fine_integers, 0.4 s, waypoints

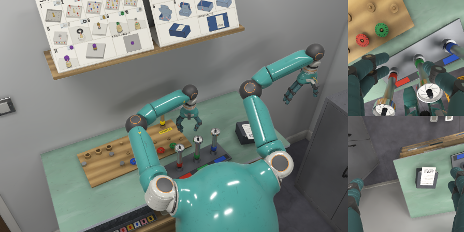R 341 -490 405, 0 0 -100, 0 100 0, 126, tips 0 -75 146, 12 74 147, -12 74 147. L 498 -9 188, 2 0 -100, -30 -95 -1, 50, tips 0 34 146, 12 -33 146, -12 -33 147. Base. Camera -671 374 1376, 72 -19 -67, -26 -96 -1
34109,-49049,40515,12,31386,-17,12610,0,-7489,14558,1151,7363,14674,-1152,7363,14674,49848,-941,18755,-30966,4834,-350,5029,0,3432,14581,1151,-3285,14648,-1152,-3328,14675,0,0,0

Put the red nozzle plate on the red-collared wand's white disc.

34119,-49038,40519,12,31388,-30,12610,0,-7487,14560,1151,7360,14675,-1152,7360,14675,53606,10995,10219,-30826,6207,-57,5073,0,3423,14584,1151,-3270,14650,-1151,-3338,14680,0,-6,0
